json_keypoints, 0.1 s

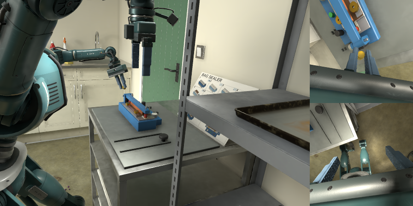R 379 -173 383, 0 0 -100, 0 -100 0, 110. L 446 472 163, 31 -23 -92, -74 55 -38, 17. Base. Camera 224 -765 481, 31 90 -31, 95 -31 5
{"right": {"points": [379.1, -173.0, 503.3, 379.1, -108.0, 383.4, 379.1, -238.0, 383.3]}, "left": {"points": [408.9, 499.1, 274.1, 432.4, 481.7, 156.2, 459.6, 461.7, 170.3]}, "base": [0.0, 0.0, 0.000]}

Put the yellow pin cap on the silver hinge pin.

{"right": {"points": [379.2, -173.0, 503.3, 379.2, -107.9, 383.3, 379.2, -237.9, 383.3]}, "left": {"points": [397.9, 486.6, 273.1, 433.0, 474.0, 158.6, 446.4, 460.8, 166.0]}}
